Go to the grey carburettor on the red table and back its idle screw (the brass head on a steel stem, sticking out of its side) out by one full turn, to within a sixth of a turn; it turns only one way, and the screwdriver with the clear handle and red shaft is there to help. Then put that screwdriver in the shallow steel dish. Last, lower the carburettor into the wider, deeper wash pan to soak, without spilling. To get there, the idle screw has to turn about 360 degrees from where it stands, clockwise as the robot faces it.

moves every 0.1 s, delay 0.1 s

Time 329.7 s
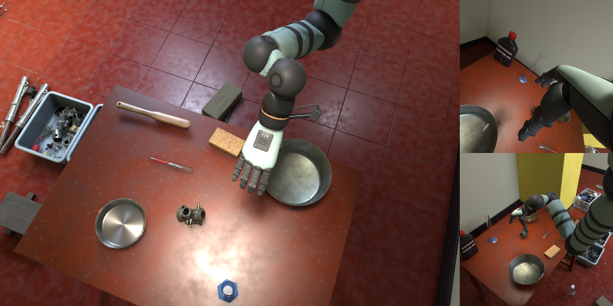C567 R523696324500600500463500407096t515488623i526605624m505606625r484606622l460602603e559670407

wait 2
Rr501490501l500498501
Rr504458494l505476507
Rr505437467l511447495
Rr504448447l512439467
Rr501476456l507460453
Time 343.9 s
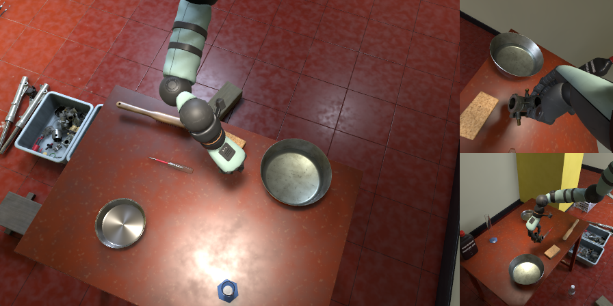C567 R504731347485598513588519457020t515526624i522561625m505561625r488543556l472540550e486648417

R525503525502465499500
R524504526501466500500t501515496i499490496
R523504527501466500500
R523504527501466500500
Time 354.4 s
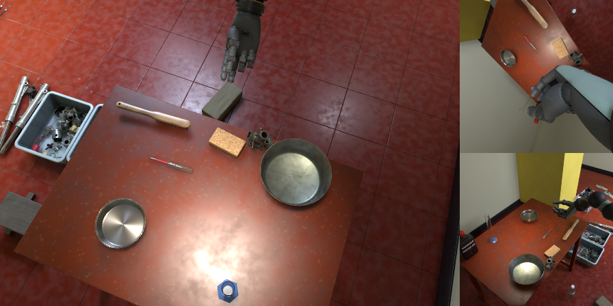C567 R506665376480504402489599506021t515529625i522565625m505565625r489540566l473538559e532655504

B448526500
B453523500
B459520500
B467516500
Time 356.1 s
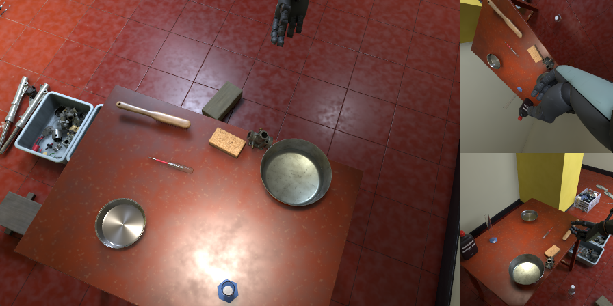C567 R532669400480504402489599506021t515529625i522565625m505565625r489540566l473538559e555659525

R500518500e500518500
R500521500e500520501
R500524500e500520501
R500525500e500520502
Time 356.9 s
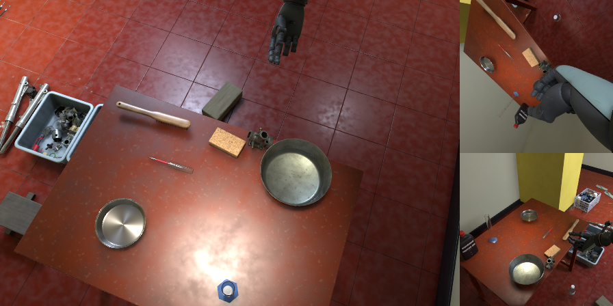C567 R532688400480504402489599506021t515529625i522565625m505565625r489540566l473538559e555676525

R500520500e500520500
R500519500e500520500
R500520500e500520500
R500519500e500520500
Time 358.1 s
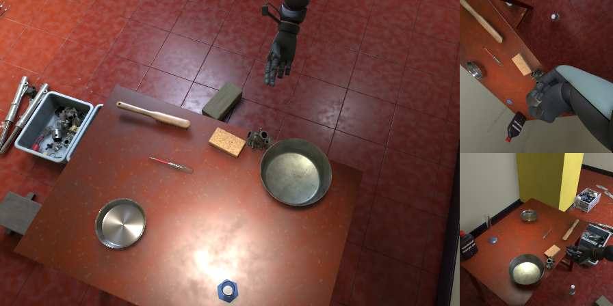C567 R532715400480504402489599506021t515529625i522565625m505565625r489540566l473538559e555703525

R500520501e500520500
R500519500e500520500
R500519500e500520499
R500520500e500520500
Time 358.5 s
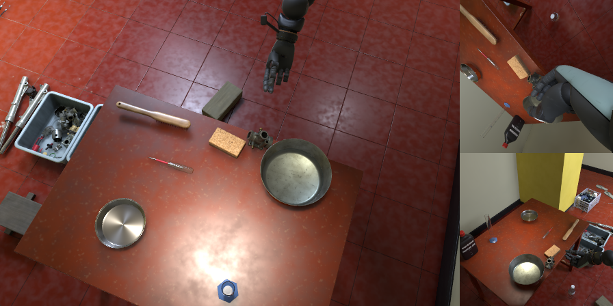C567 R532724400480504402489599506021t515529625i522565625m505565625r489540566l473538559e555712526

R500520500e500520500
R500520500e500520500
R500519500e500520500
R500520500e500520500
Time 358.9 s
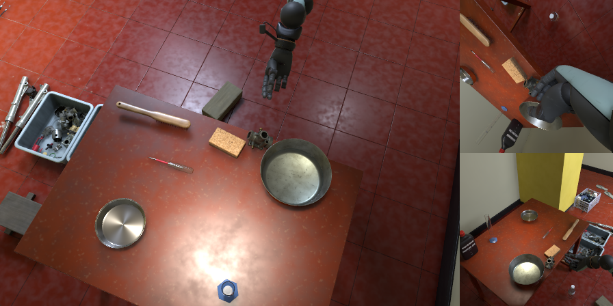C567 R532733400480504402489599506021t515529625i522565625m505565625r489540566l473538559e555721526

R500520500e500520500
R500520500e500520500
R500519500e500520500
R500520500e500520500
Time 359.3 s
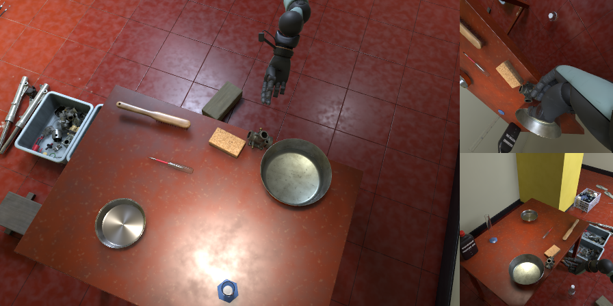C567 R532741400480504402489599506021t515529625i522565625m505565625r489540566l473538559e555730526

R500520500e500520500
R500520500e500520500
R500520500e500520500
R500520500e500520500
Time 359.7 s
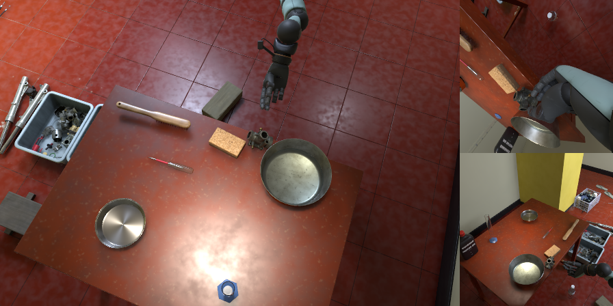C567 R532750400480504402489599506021t515529625i522565625m505565625r489540566l473538559e555739526

R500520500e500520500
R500519500e500520499
R500516500e500520498
R500512500e500519497
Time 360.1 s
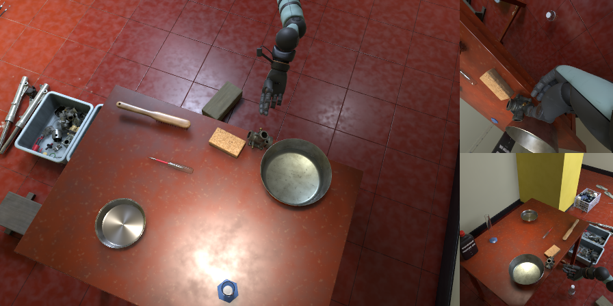C567 R532759400480504402489599506021t515529625i522565625m505565625r489540566l473538559e555747525

R500508500e500513498
R500505500e500506499
hold
hold
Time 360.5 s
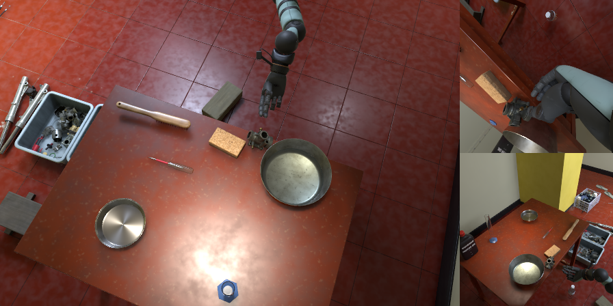C567 R532761400480504402489599506021t515529625i522565625m505565625r489540566l473538559e555751525

hold
R496502491
R493502482
R493500478
R495500481500501500500
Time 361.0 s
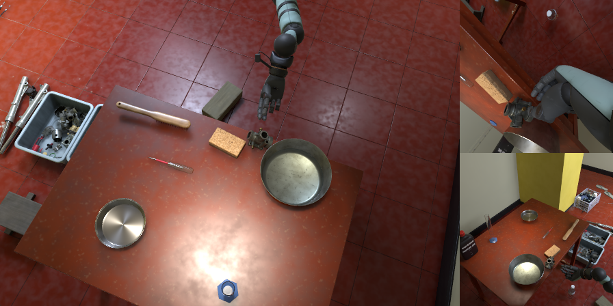C567 R530761395480504402489599506021t515529625i522565625m505565625r489540566l473538559e556752519

R498501490
R500501497500500500500
hold
hold
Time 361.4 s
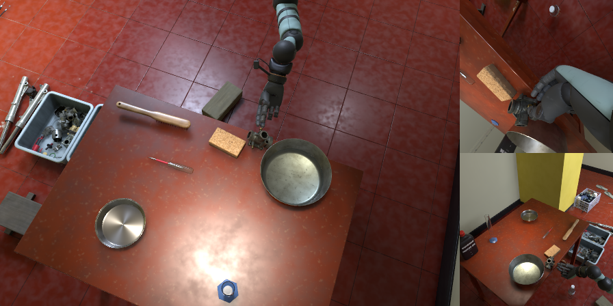C567 R529761391479504402489599506021t515529625i522565625m505565625r489540566l473538559e556752516

R499499494499500498500
R497499489499499496500
R497499488499499496500
R498500491
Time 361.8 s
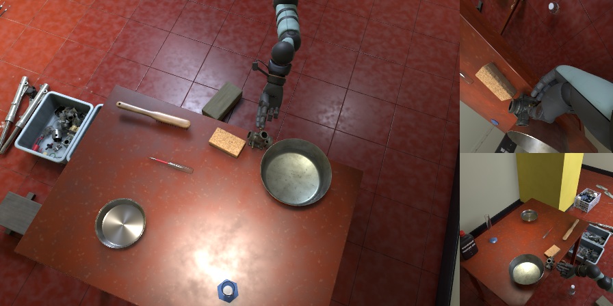C567 R529761388480503402492600505021t515529625i522565625m505565625r489540566l473538559e556752513

R499500494500500499500
R499500494
hold
R500500499
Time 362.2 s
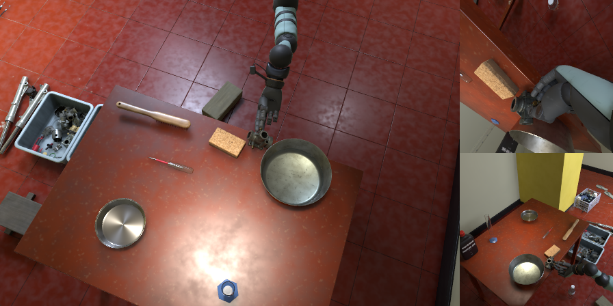C567 R528761385480503402494600505021t515529625i522565625m505565625r489540566l473538559e556752511

hold
hold
Rt500502500i500498500m500498500
Rt500506500i500495500m500495500
Rm500495500
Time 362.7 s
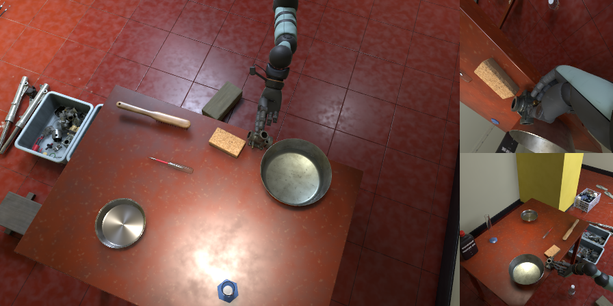C567 R528761385480503402494600505019t515530625i522564625m505564626r489540566l473538559e556752511

Rt500505500i500495500m500494500
Rt500505500i500495500m500494500
Rt500505500i500495500m500494500
Rt500505500i499495500m500494500
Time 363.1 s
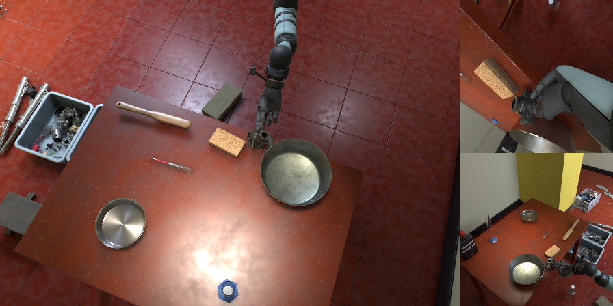C567 R528761385480503402494600505006t515536625i521558625m505557626r489540566l473538559e556752511

Rt500500499i499495500m500499499
Rt501508498i500497499m500495498
Rt503523491i499491496m500489494r500500498l500500498
Rt505535483i499485492m500482490r500500497
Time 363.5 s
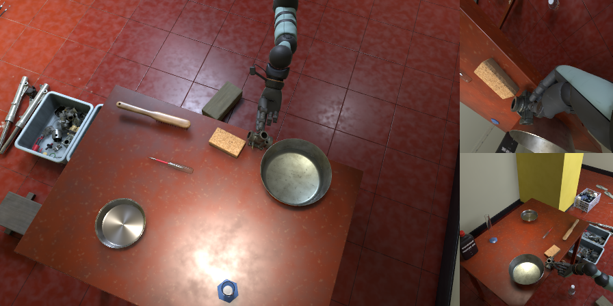C567 R528761385480503402494600505002t515538625i521553625m505556626r489540566l473538559e556752511

Rt505537479i499484491m500479487l500500497
Rt503528486i499491495m500481489r500500497
Rt502523489i499493497m500482491r500500497l500500498
Rt502524489l500500498
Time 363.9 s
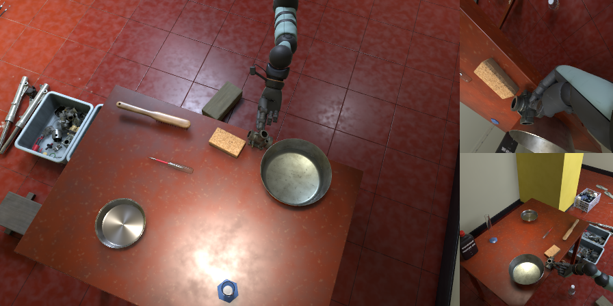C567 R528761385480503402494600505000t516542624i521549623m505556626r489540562l473538556e556752511

Rt503525488i499491496m500482490r500500497l500500498
hold
Rt503527487m500481489r500501497l500501498
Ri499490495m500480489l500501498
R499500500t503528486i499489495r500501498l500501498
Rt503529485m500480488r500501498l500501498
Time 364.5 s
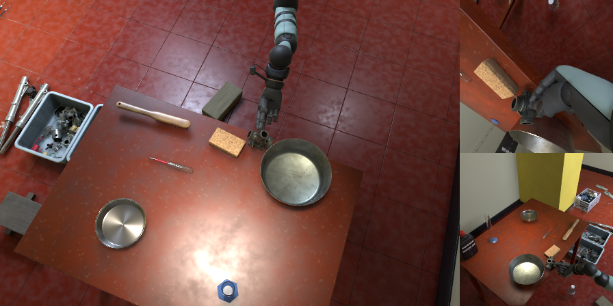C567 R528761385480503402494600505000t515541624i521549623m505556626r488541557l473539553e556752511

Rm500479488
Rt504530484i499488494r500501499l500501499
Rt504531484
Rm500478487r500501500
R499499499500500504500t504532483i499487494
R499499499502500510500t504533482i499487493m500477486
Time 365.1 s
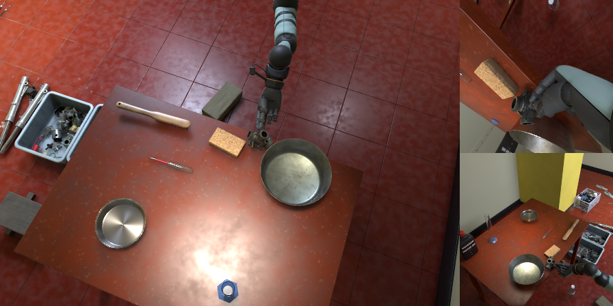C567 R528761385480503402493600505000t515542624i521549623m505556626r488543556l472540551e556752511

R501499499503500516500
R501499499504500520500t505534481i499486493
R501499500504501523500
R501500500505501526500
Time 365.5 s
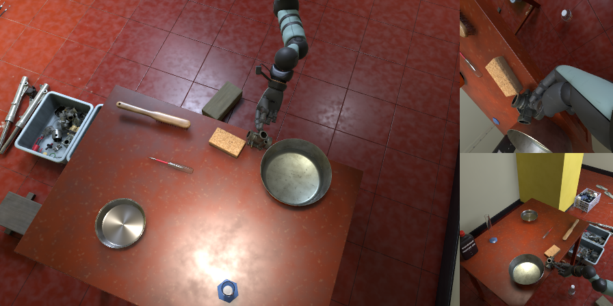C567 R528761385480503402468594509000t515542624i521549623m505556626r488543556l472540551e557752506

R501500500506501529500
R501499500506501531500
R501499499506500531500
R501500499506500531500
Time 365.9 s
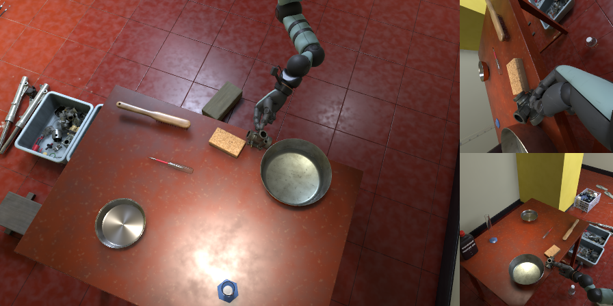C567 R528760385478502402431570517000t515542624i521549624m505556626r488543556l472540551e559751501

R501500499506500531500
R502500499506500531500
R502500500505500531500
R501500500505500531500
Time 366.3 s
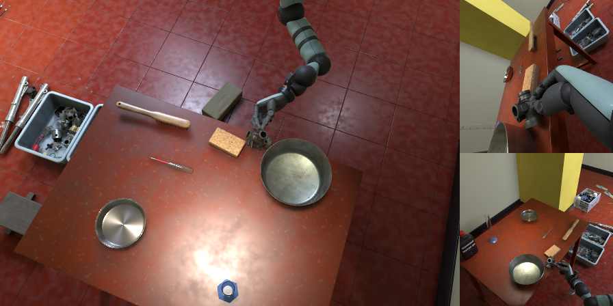C567 R529760385477502403407529522000t515542624i521549624m505556626r488543556l472540551e561751499

R501500500505500531500
R501500499506500531500
R501501500506500531500
R501501500505500531500
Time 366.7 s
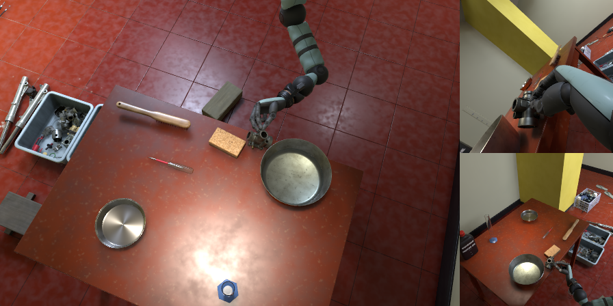C567 R529760384477500403405480522000t515542624i521549624m505556626r488543556l472540551e562751496

R501501500505500531500t504533482m500476485
R500500500505500531500
R500501500506500531500
R500501500506500531500
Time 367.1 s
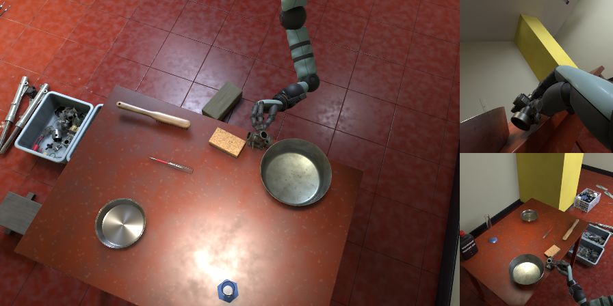C567 R529761384477498403425437519000t515541624i521549623m505556626r488543556l472540551e561750493

R500501500506500530500
R500501500505499528500
R500502500505499525500
R500501500504500522500
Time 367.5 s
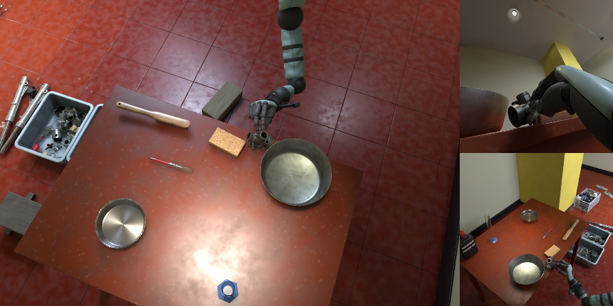C567 R529761384479497402459409511000t515542624i521549624m505556626r488543556l472540551e557751497

R500500500503500519500
R500500500503499516500
R500501501503499514500
R500501501503500513500
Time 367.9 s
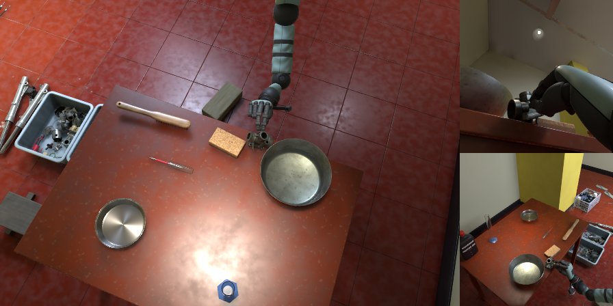C567 R529762384480496402486401507000t515541624i521549623m505556626r488543556l472540551e555752503

R501500499503500514500
R501500499503499514500
R500501500503499514500
R500501500503499514500
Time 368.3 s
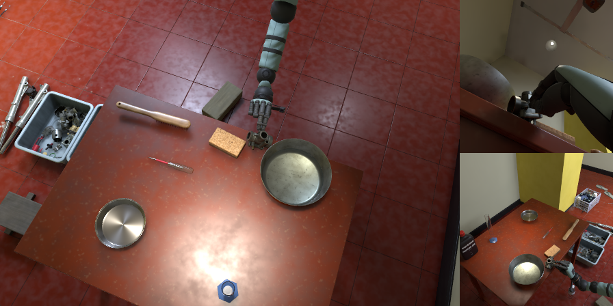C567 R529762385480496402506400502000t515541624i521549623m505556626r488543556l472540551e552752502

R501500499503499515500
R501500498504499519500
R500500499505499522500
R500500500505499526500
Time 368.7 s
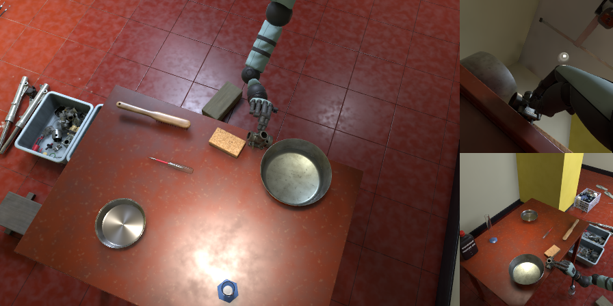C567 R529762385481497402532405497000t515542624i521549623m505556626r488543556l472540551e547751498

R500500500506499529500
R500500499506499531500
R500501500506499532500
R499501500507500531500
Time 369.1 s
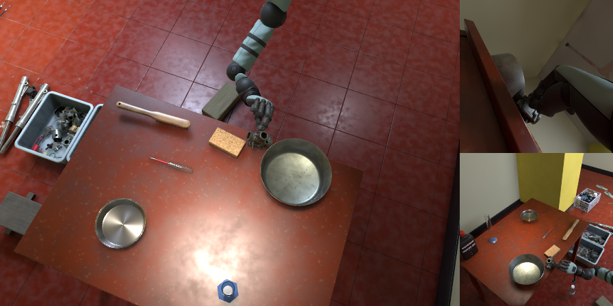C567 R529762385483497402569428490000t515541624i521549623m505556626r488543556l472540551e542750497

R499500500507500531500
R499500500506500531500
R499500499506500531500
R499500499507500530500
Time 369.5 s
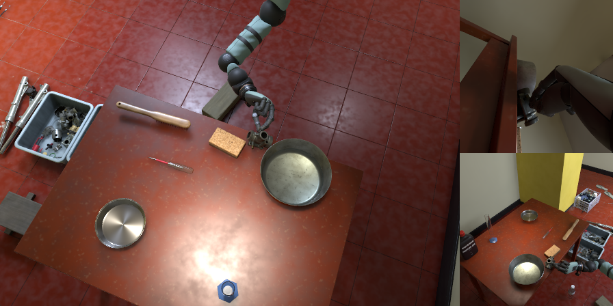C567 R528762385483498401594470485000t515542624i521549623m505556626r488543556l472540551e543750500

R499500500507500530500
R499499499506500531500
R499499499506500531500m500475484
R499500500506500531500
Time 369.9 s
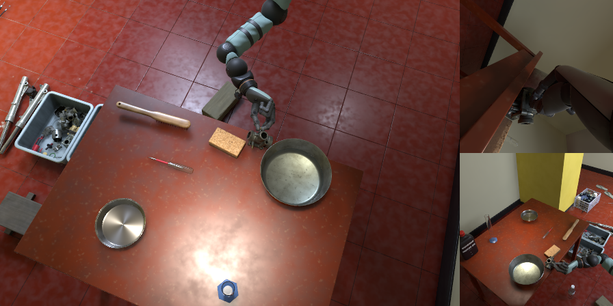C567 R528762385484500401597518484000t515541624i521549623m505556626r488543556l472540551e545751501

R499500500507500531500
R500499500507500530500
R499498499506500530500
R500499500506500531500
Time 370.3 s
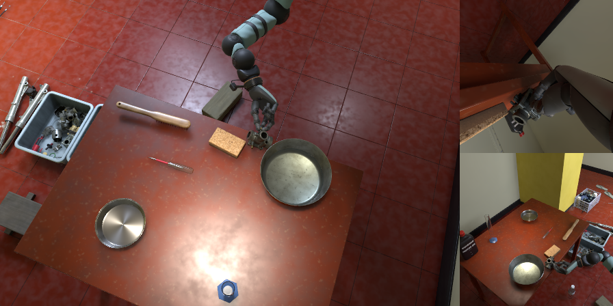C567 R528762385483502401578561488000t515541624i521549623m505556626r488543556l472540551e548751502

R500500500506501531500
R500499500506501529500
R500499500505501527500
R500499499505500525500
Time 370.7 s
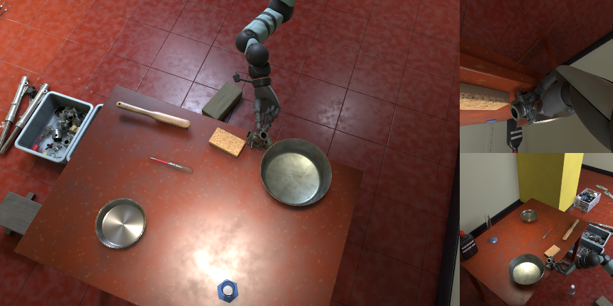C567 R528761385482503402543590495000t515541624i521549623m505556626r488543556l472540551e553752506

R501499501504500521500
R500499500503501516500
R500500501502501509500
hold
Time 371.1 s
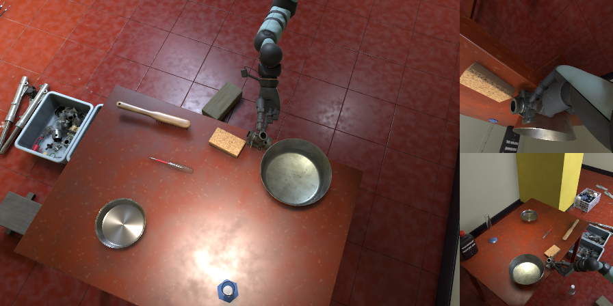C567 R528761385481504402516599501000t515541624i521549623m505556626r488543556l472540551e555752510

Rt504532483
hold
Rt502525489i499490495m500481489
Rt501509497i500496499m500493497
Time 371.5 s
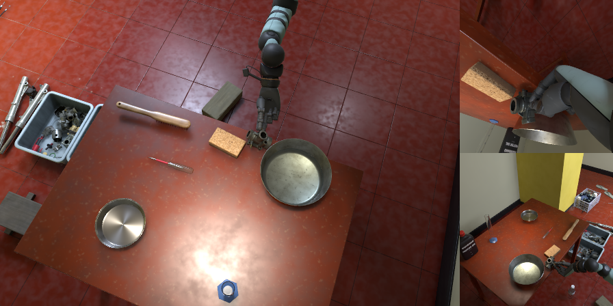C567 R528761385481504402515599501000t515541624i521549623m505556626r488543556l472540551e555752510

Rt500499500i500501500m500501500
hold
Ri500501500
Rt500500499i500502500m500500499
